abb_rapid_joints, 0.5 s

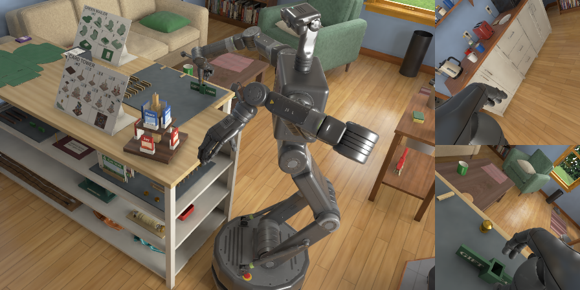R joints 83 66 -109 68 64 -83 123, 409 -635 94, 1 0 -100, -39 -92 0, 47, tips 14 16 125, 24 77 125, 6 78 126, -10 41 66, -21 39 60. L joints 49 120 -22 133 94 -77 59, 276 428 416, 0 0 -100, -86 -51 0, 96, tips 15 12 123, 21 -106 124, 4 -106 125, -13 -107 122, -28 -104 102. Torso joints 357. Base. Camera 266 1403 1183, 1 -80 -60, -100 -7 7
T_ROB_R: MoveAbsJ [83.1,66.2,-109.2,67.7,63.8,-82.7,123.1], vmax, fine, tool0;
T_ROB_R: g_MoveTo 47.1;
T_ROB_R: Set_thumb [14.5,15.8,124.8];
T_ROB_R: Set_index [24.1,77.5,125.3];
T_ROB_R: Set_middle [6.3,78.3,125.7];
T_ROB_R: Set_ring [-9.7,40.6,65.6];
T_ROB_R: Set_little [-21.4,38.8,59.8];
T_ROB_L: MoveAbsJ [49.0,120.2,-21.6,132.7,94.2,-77.4,58.9], vmax, fine, tool0;
T_ROB_L: g_MoveTo 96.0;
T_ROB_L: Set_thumb [15.0,12.0,123.1];
T_ROB_L: Set_index [21.1,-105.7,124.2];
T_ROB_L: Set_middle [4.0,-106.2,125.3];
T_ROB_L: Set_ring [-12.5,-106.9,121.5];
T_ROB_L: Set_little [-28.1,-104.4,102.2];
Set_torso [356.8];
Set_base [0.0,0.0,0.0];

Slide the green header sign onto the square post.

T_ROB_R: MoveAbsJ [81.7,65.6,-109.2,65.8,64.2,-82.0,123.5], vmax, fine, tool0;
T_ROB_R: g_MoveTo 46.9;
T_ROB_R: Set_thumb [14.6,15.6,124.8];
T_ROB_R: Set_index [24.1,77.6,125.3];
T_ROB_R: Set_ring [-9.8,40.6,65.3];
T_ROB_R: Set_little [-21.2,38.7,59.8];
Set_base [-0.1,-0.1,0.0];
